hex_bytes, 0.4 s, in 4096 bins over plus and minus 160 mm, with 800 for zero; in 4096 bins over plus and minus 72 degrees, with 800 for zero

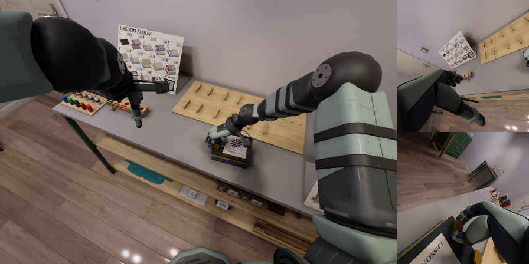R 71 585 405, 0 100 -1, -100 0 10, 22, tips 13 20 104, 20 56 105, 5 55 105, -8 34 55. L -148 305 322, 0 100 0, 21 0 -98, 81, tips 13 10 103, 18 -89 104, 3 -89 105, -11 -90 102. Base. Camera 1458, 0 77 63, 100 0 0

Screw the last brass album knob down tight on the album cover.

8047EE806802808C87F4A80E8EC7C17EF78A7D58017897D17FD7FF7D48068007FF800800800000800800800800800800800800800800800800800800800
